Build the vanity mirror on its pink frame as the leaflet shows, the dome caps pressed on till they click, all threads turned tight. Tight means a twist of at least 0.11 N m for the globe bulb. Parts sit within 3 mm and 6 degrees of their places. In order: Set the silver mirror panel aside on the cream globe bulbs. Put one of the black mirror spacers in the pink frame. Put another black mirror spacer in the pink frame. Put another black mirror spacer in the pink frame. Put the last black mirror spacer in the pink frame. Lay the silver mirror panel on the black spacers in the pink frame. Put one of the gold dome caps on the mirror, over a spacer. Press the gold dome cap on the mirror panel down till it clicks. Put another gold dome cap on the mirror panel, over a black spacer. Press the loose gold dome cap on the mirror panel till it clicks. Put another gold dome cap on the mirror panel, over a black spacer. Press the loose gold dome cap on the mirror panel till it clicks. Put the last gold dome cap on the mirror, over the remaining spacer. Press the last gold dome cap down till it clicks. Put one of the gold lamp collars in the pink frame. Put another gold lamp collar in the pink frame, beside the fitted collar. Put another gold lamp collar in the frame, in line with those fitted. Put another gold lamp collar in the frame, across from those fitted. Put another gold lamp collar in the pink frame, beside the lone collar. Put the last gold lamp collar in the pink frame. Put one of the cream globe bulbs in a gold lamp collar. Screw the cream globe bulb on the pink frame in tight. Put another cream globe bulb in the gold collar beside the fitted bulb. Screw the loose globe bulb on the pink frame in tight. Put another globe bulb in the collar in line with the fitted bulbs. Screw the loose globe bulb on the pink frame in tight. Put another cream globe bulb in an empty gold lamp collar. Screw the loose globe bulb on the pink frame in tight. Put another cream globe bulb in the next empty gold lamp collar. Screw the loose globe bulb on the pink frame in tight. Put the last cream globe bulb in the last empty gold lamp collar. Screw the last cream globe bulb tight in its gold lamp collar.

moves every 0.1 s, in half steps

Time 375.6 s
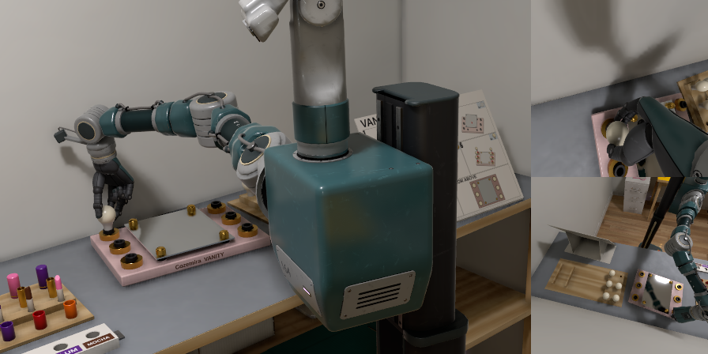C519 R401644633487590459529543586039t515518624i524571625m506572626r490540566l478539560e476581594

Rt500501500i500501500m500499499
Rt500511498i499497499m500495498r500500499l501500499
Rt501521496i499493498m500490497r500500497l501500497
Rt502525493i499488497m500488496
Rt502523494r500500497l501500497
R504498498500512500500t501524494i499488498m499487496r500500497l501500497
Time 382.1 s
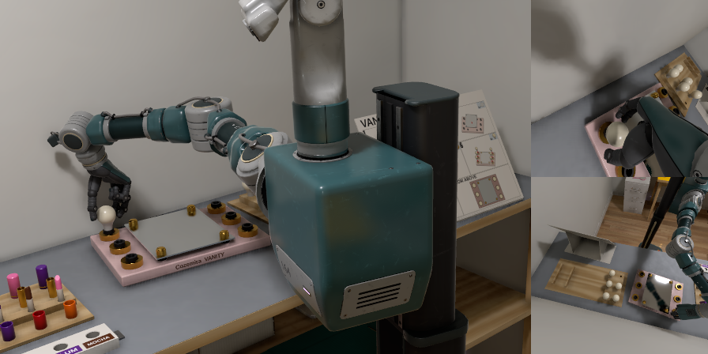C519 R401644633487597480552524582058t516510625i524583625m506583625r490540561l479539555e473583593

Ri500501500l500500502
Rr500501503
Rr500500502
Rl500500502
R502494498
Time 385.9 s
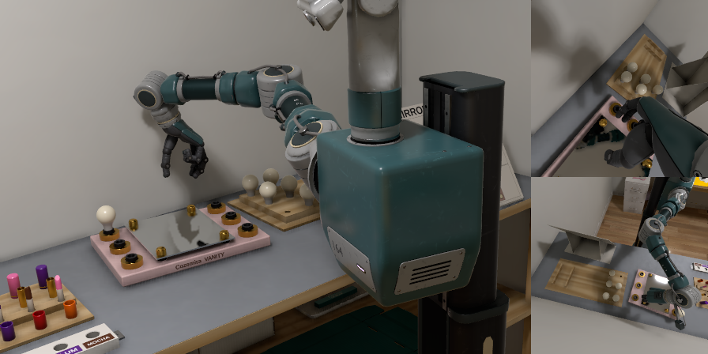C519 R444629655480597486579524557060t515509625i524584625m506584625r491540566l479539560e509573610

R628496543500558500500
R626500542500558500500
R627502540500558500500e554496503
R627504540498556498500
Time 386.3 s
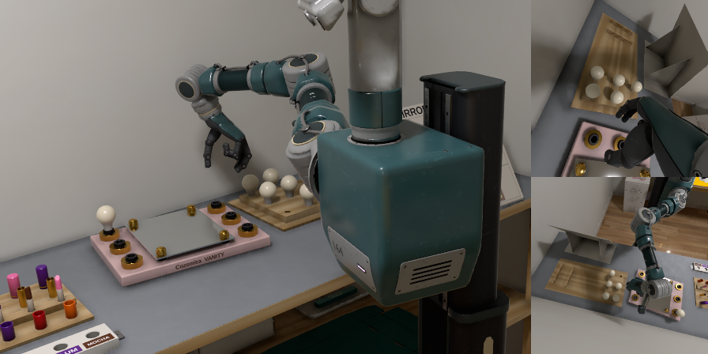C519 R473629666476597497596524516060t515509625i524584625m506584625r491540566l479539560e524568611

R621510538498554498500
R609516535500550498500
R588524527500540500500
R564532520500530500500
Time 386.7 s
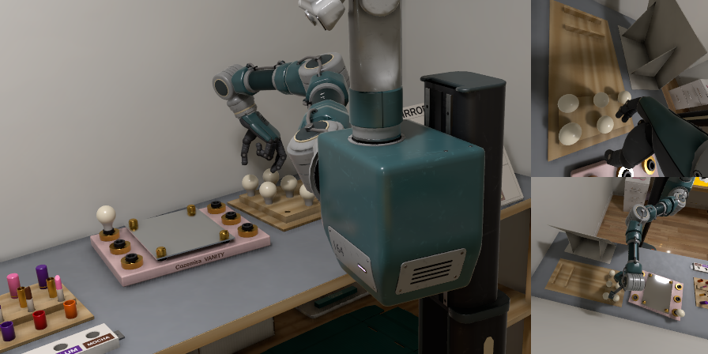C519 R492632673476597503596524487060t515509625i524584625m506584625r491540566l479539560e532569611

R535536509500516498500
R514534501500506498500
R500520496
hold
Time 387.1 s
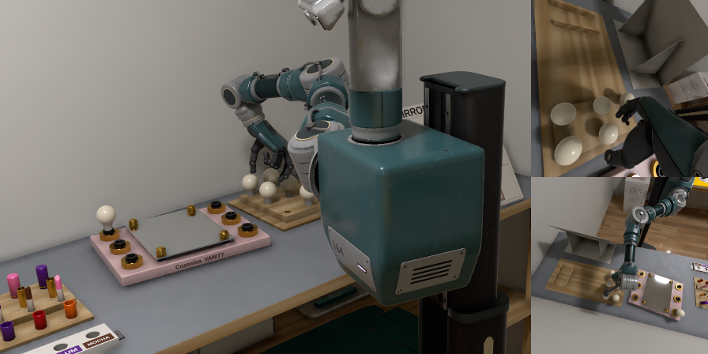C519 R497639675477597505595524480060t515509625i524584625m506584625r491540566l479539560e533572611

R498500496
hold
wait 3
R496498496
hold
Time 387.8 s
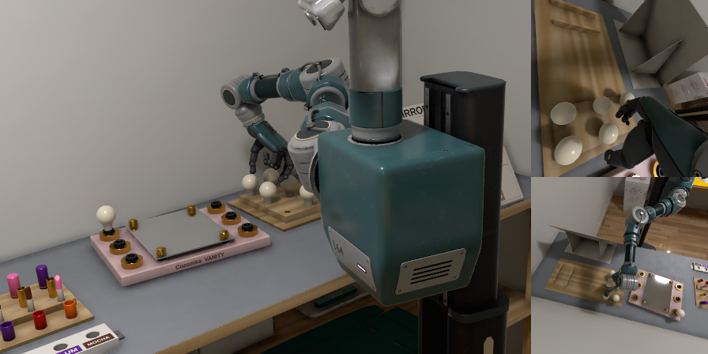C519 R497639674477597505595524480060t515509625i524584625m506584625r491540566l479539560e533572611

hold
hold
R498516496
R496534496
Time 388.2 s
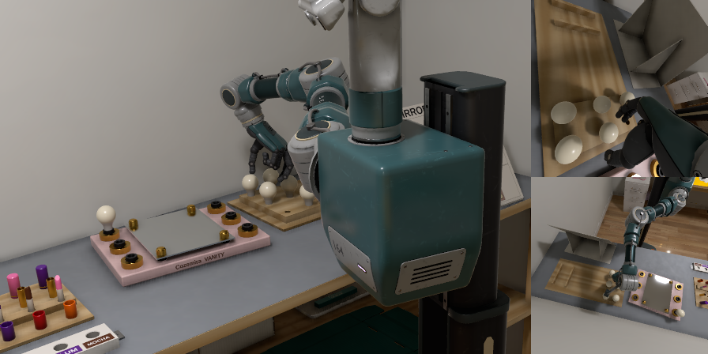C519 R496640674477597505595524480060t515509625i524584625m506584625r491540566l479539560e533572611

R496546496
R498544498502500500500
R500534496
R500520496
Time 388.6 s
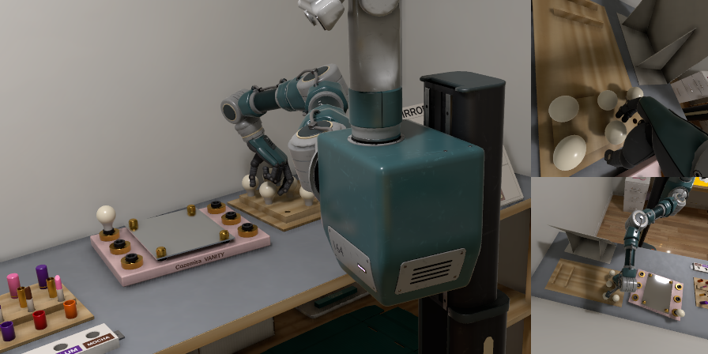C519 R496649674477597506595524480060t515509625i524584625m506584625r491540566l479539560e532575612

R500508496
hold
hold
hold
Rt500504500i500495500m500495500
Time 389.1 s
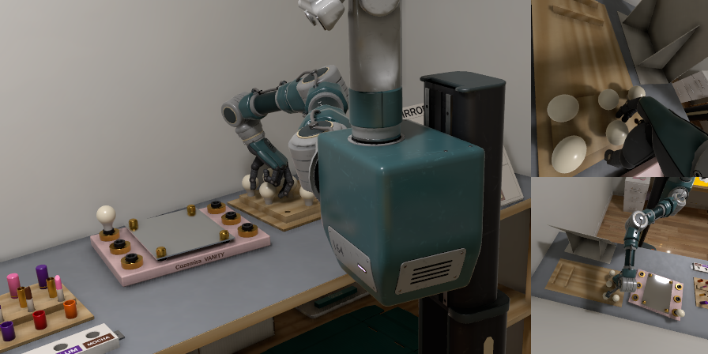C519 R496650674477597506595524480060t515509625i524584625m506584625r491540566l479539560e532576612

hold
Rt500504500i500495500m500495500
Rt500504500i500495500m500495500
Rt500504500i500495500m500495500
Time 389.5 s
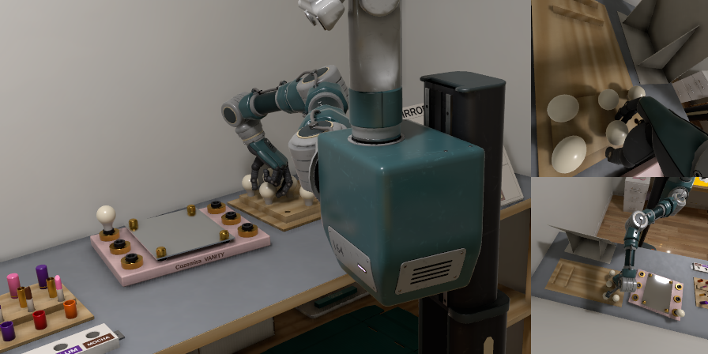C519 R496650674477597506595524480049t515513625i524578625m506578625r491540566l479539560e532576612

Rt500504500i500495500m500495500
Rt500504500i500495500m500495500
Rt500505500i500495500m500495500
Rt500505500i500495500m500495500
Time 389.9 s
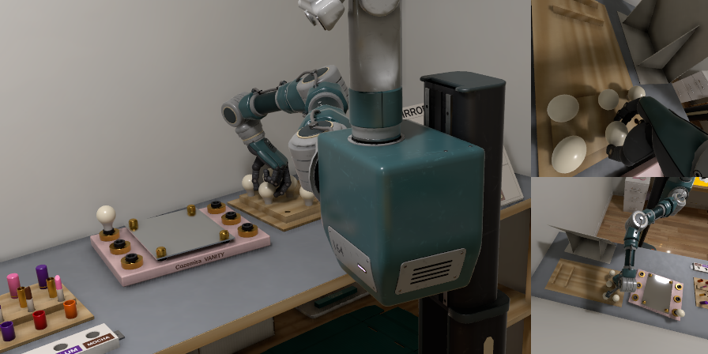C519 R496650674477597506595524480038t515518625i524571626m506571626r491540566l479539560e532576612

Rt500501500i500499500m500499500
Rt500507499i499498500m500497499l500500499
Rt500512498i499495499m500495498r500500497l500500497
Rt501516497i499493499m500493498l501500497
Rt501514497i499493498r500500497
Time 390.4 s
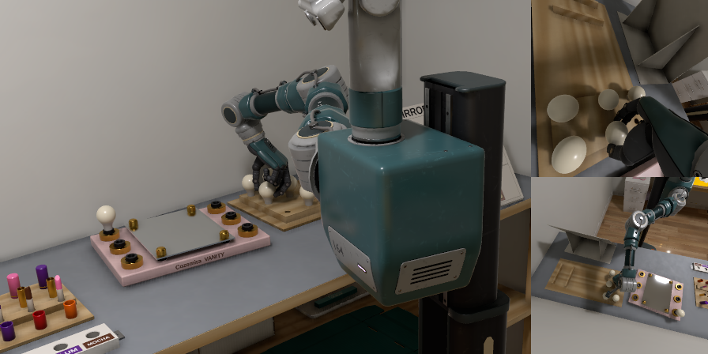C519 R496650674477597506595524480036t515520624i524571626m506571625r491540563l479539557e532576612

R498492496t501516497i499491498m500491497r500500497l501501498
R498478496t501515497l500500498
R498460496500498500500r500500497l500500498
R497444494500494500500r499500497l500500498
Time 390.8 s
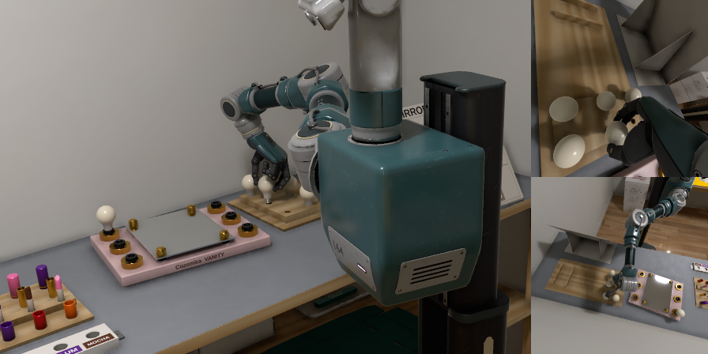C519 R496646674477597505595524481036t515520624i524571625m506571625r491540561l479540555e532574611

R485442487500474500500
R466454475500444500500r500501498l500501498
R449470463500418500500
R440480458500402500500
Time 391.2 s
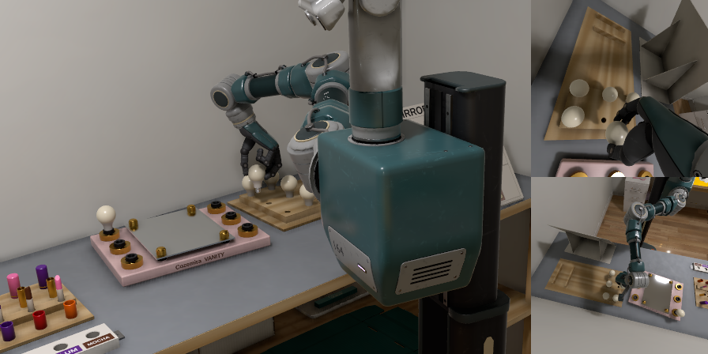C519 R490637670476597497596524514036t515520624i524571625m506571625r490540558l479541553e536568610

R436486456500396500500r499501498l500501498
R436490456500394500500
R434492455500394500500
R434494455500396502500r500502499
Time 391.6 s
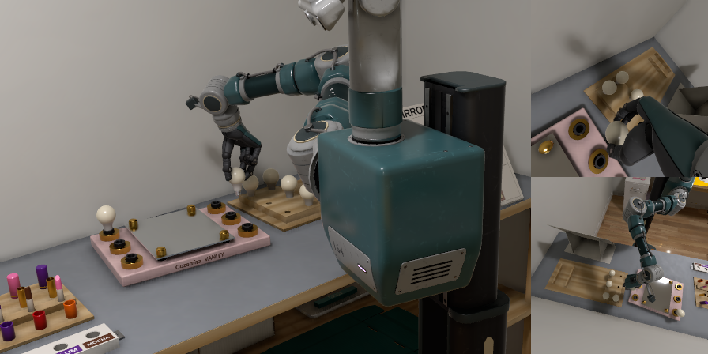C519 R478635661485597481562524575036t515520624i524570625m506571625r490541556l478542551e541565609

R434494453498396502500
R434496453500394500500e508518503
R432496453500394500500
R432498451500394500500
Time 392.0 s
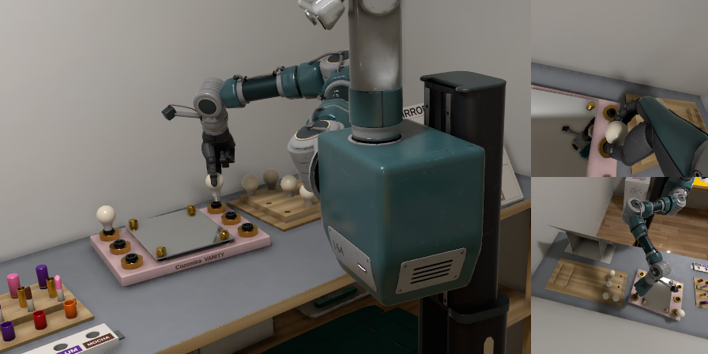C519 R463634650504597475486525596036t515520624i524570625m506571625r490543556l478542551e543567609

R435498449500394500500
R435498449500394502500
R435498449500394502500
R435500449500394500500e463540512
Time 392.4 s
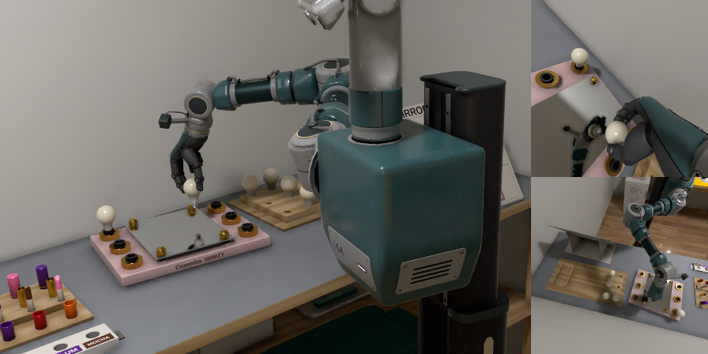C519 R452634642518597483431525568036t515520624i524570625m506571625r490543556l478542551e540571610

R437500450500394500500
R437500448500394500500
R439498450500394500500
R439498448500394500500
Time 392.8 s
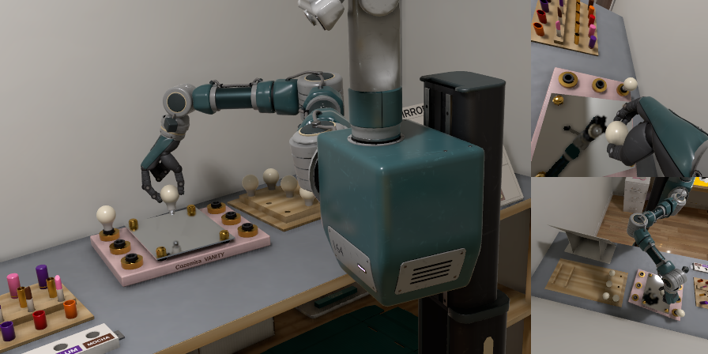C519 R438634631526597501403526495036t515520624i524570625m506571625r490543556l478542551e530578612

R439498448500394500500
R439500448500394500500
R441498450500394502500
R443498450500394502500
